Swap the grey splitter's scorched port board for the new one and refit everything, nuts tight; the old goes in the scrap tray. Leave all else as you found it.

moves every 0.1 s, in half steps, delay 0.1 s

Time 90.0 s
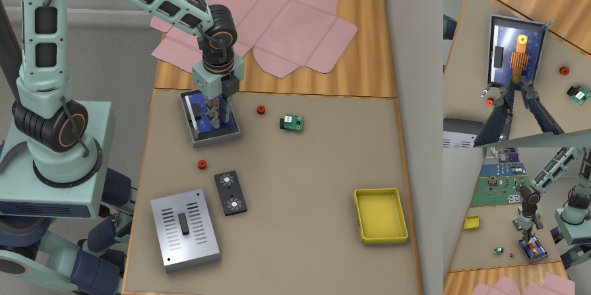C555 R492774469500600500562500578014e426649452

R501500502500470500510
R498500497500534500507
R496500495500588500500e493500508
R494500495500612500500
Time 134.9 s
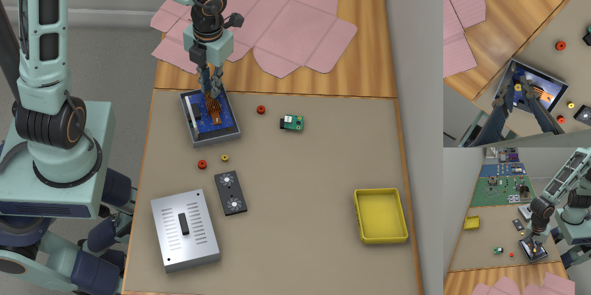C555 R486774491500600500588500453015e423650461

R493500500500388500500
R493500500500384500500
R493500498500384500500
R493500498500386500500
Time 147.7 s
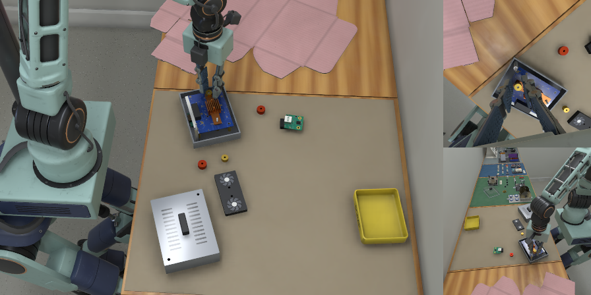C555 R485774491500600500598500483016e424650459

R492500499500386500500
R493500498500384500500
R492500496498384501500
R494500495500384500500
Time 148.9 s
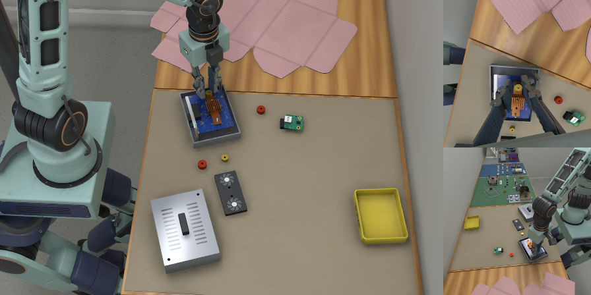C555 R484774491500600500592500538021e424649456

R508500501500616500500e497504520
R509500498501616502500
R506500498500608500479
R505500496500574500500
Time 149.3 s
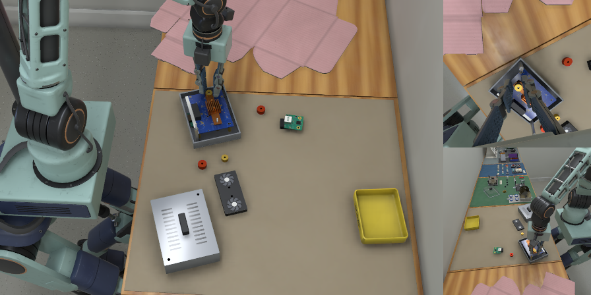C555 R486774490500600500590500455021e423650460

hold
R497500500500466500500
R494500502500412500500
R491500502500388500500
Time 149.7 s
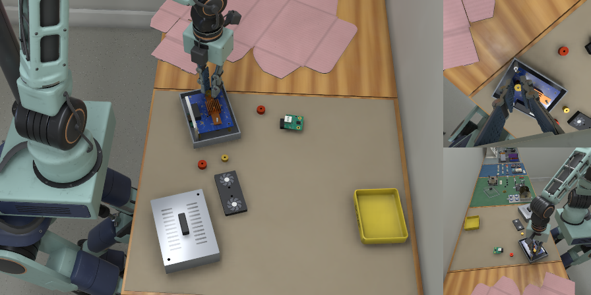C555 R486774491500600500596500472014e424650459

R493500500500384500500e498498491
R493500498500384500500
R493500498499384498500
R494500495500384500500
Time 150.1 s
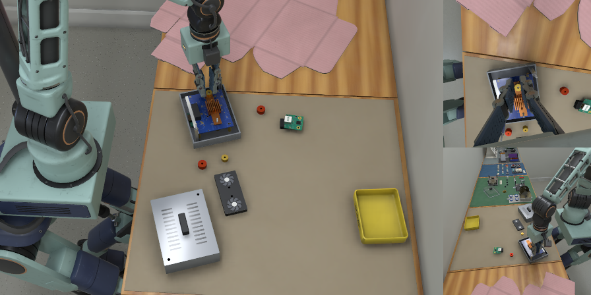C555 R484774490500600500583500555014e424649456

R495500494500392500500
R498500497500426500500
R499500498500462500500
R500500500500484500500
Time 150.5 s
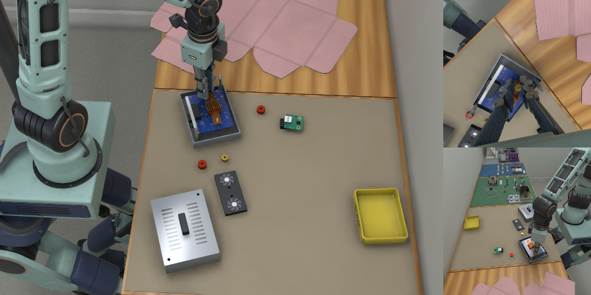C555 R483774489500600500541500591014e424649454

hold
hold
R500496500
R500492500
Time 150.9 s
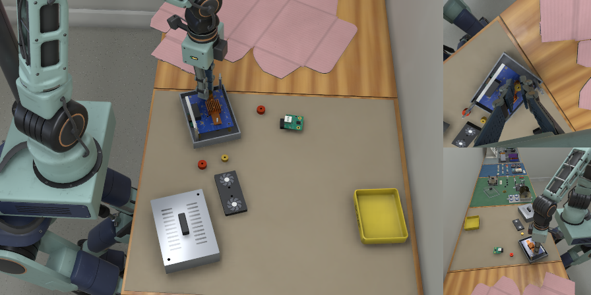C555 R483773489500600500538500592014e424649454

hold
hold
hold
R500488500
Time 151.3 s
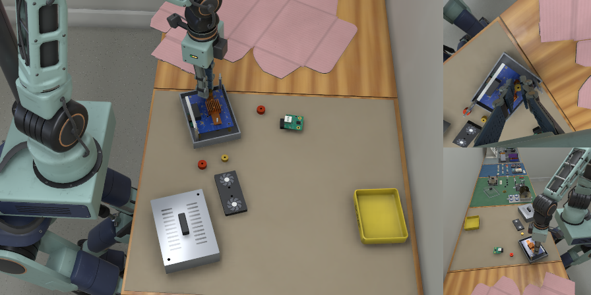C555 R483773489500600500539500592014e424649453

R503476498500502500500
R521470487500508500500
R541472475500516500500
R560488463498524501500
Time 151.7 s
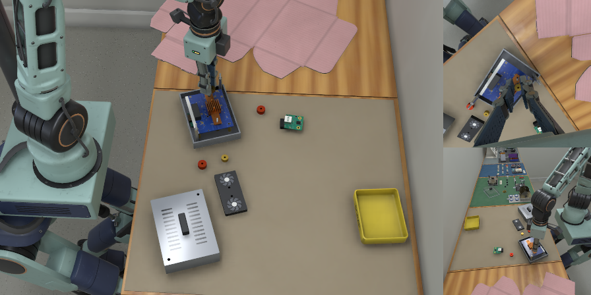C555 R488767487500600501544500590014e423648451

R571504455498528501500
R574520453499530498500e541516539
R571532455500528497500
R570540456500528497500
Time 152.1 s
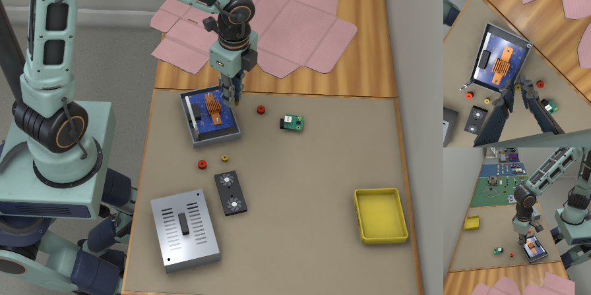C555 R503771477499600500562500578014e433652459

R567546456499526498500
R554548465499522498500
R536546478499516498500
R519536489
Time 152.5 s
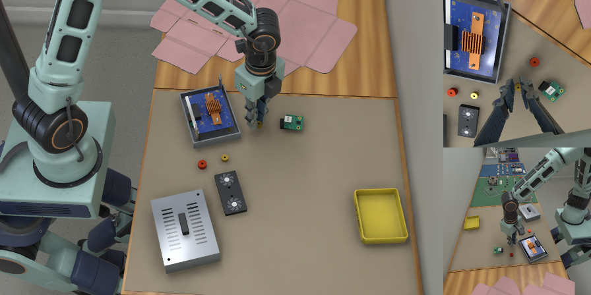C555 R515781470499600500574501567014e445658465

R506522495
R500510500
hold
hold
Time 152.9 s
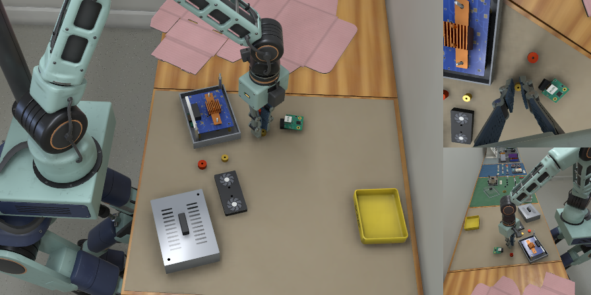C555 R516784469500600500575500566014e447659466

R500502500500500500510
R500502500500500500507
hold
hold
